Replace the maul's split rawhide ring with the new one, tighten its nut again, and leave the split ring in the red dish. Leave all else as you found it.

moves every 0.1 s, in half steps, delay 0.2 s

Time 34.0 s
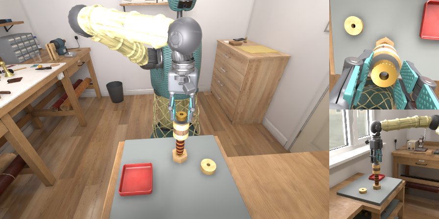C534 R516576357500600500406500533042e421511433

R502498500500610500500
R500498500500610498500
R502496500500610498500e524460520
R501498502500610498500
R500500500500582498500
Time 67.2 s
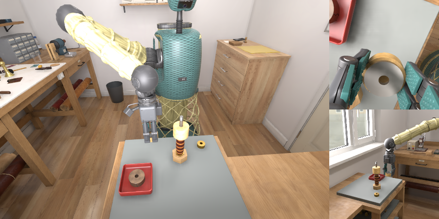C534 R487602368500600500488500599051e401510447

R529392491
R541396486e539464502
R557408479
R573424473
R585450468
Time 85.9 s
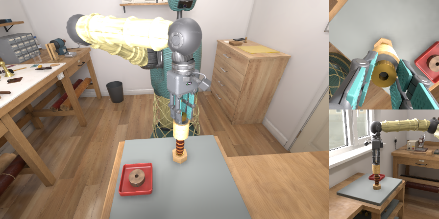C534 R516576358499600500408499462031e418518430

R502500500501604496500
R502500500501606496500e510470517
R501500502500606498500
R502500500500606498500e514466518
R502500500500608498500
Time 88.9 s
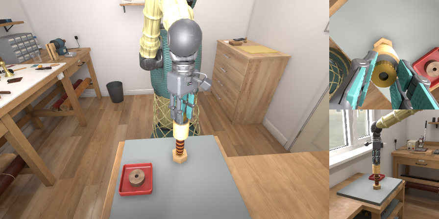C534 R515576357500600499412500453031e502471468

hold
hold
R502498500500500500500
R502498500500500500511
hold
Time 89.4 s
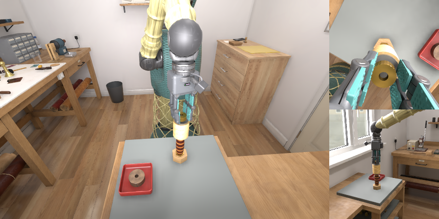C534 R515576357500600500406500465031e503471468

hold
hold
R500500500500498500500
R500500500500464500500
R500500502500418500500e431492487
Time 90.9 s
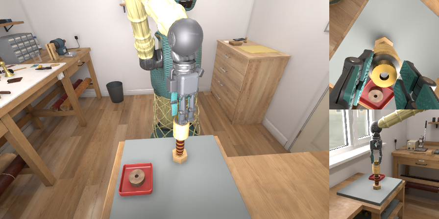C534 R515576358499600500560500420042e459475455

R502500500498390501500
R502500500498390501500e436540469
R502500500500390502500
R500502500500390502500
R500502500500390502500e448546470
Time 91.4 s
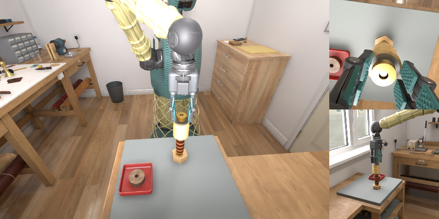C534 R515576358499600500599501512042e441485447

R501500502500390502500
R500502500500390500500
R500502500500390500500e461548476
R500500500500390502500
R500500500498390501500e469544476
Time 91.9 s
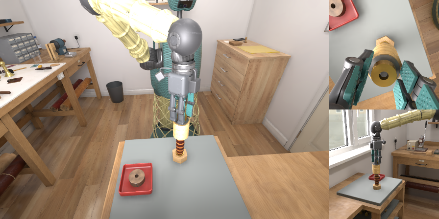C534 R516577358500600500540500592042e429497440

R502500500498390501500
R500500500500390502500e477542478
R500500500500392502500
R502502500500392502500e480540481
R502500500500394502500
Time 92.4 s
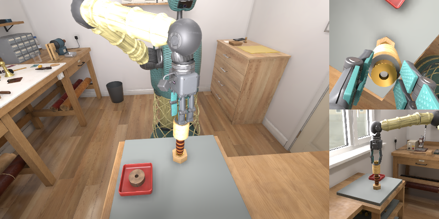C534 R516577357500600500433500574042e422508434

R500500500500394502500
R500500500500394502500e486536484
R502500500500394500500
R500502500500396500500
R502500500498394501500e489532487
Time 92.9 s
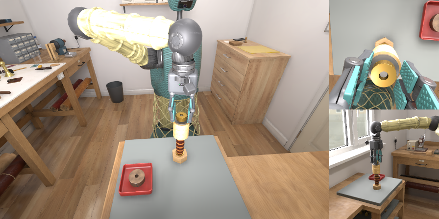C534 R516577358499600500400499493042e418518430

R502498500498414501500
R500500500500456500500
R500500500
hold
R502500500500502500460
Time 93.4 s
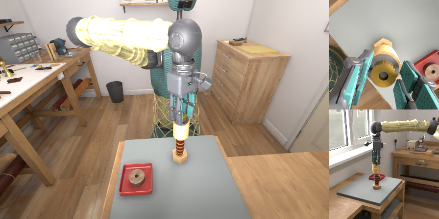C534 R516577357500600500428500431042e417522428

R500500500500500500460
R500500500500500500463
hold
R500500500500520500500
R500500500500562500500e504484507
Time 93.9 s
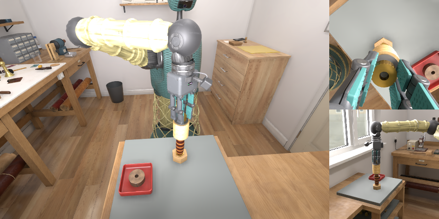C534 R516577357500600500427500431029e417522428

R501500502502594500500
R501500502502604499500e509472513
R502500500500604498500
R502500500500606498500e511470513
R502500500501606496500
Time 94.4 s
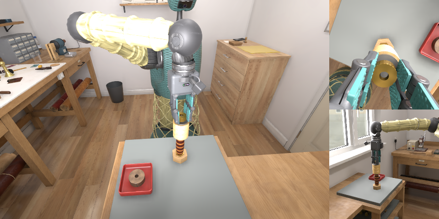C534 R516577358499600500400499494029e419515431

R502500500501606496500
R502500500501606496500e512468518
R502500500500608498500
R500500500500610498500e515466520
R502500500499610498500
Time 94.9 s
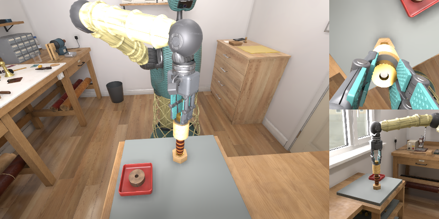C534 R516577358499600501450499587029e424506435

R502500500499610498500e521462522
R502500500500612498500
R500498500500610498500
R500498500500610498500e533458525
R502498500500612498500
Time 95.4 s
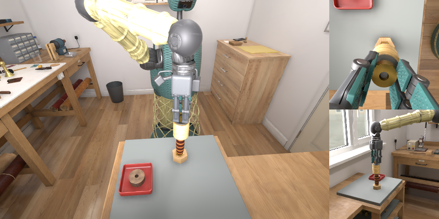C534 R515577358499600500540500592029e431495441

R502498500500610498500e543458525
R502498500500610498500
R502498500500610498500e551460527
R502498500502610499500
R502498500500610498500
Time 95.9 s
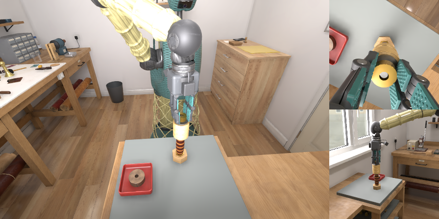C534 R515577358500600500599501511029e444484448

R502498500500612498500e564464531
R502498500500610498500
R500498500500610498500
R502498500500610498500e576472527
R502498500500610500500
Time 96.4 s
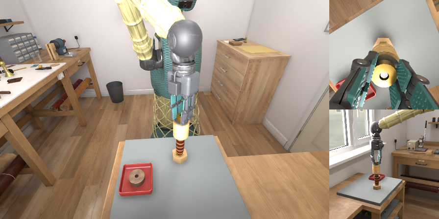C534 R515577357500600500551500414029e462474457

R500498500500610500500e584482527
R500498500500610500500
R500498500500610500500
R500498502502610500500e592498521
R501498502502610500500
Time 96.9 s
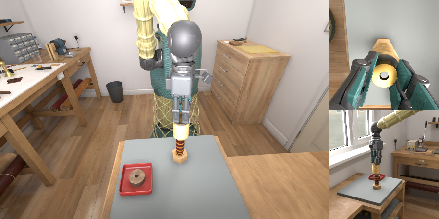C534 R515577357500600500460500408029e485470464

R501498502502604500500e584508517
R502498500502566500500
hold
R500498502500502500500
R500498502
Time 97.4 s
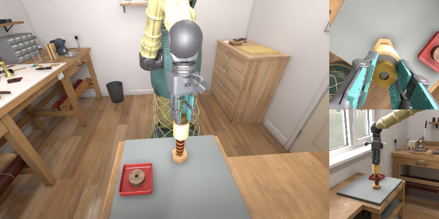C534 R515577357500600500406500466029e501471467

hold
R500498500500500500513
hold
hold
hold
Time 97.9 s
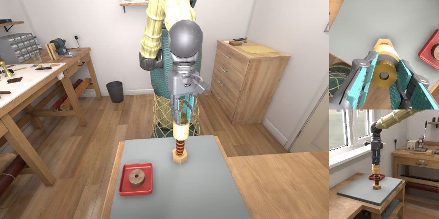C534 R515577357500600500406500466040e501471467

R502500500500492500500
R500500500500454500500
R500500500500412502500
R498500500500394502500e412494480
R500498500500390502500
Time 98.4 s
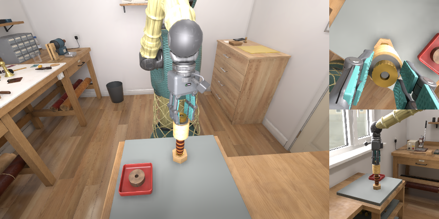C534 R515577357500600500417500444042e494470466

R500498500500390500500e405504476
R502500500500390500500
R500500500500390500500e412516474
R500500500500390502500
R500500500498390501500e416526473
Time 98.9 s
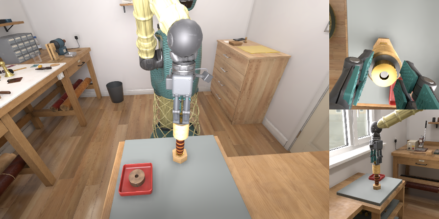C534 R515577357500600500506500400042e470472459

R502500500500390500500
R500500502500390500500e423534468
R500500500500390502500
R500500502500390502500e434540469
R502500500500390502500
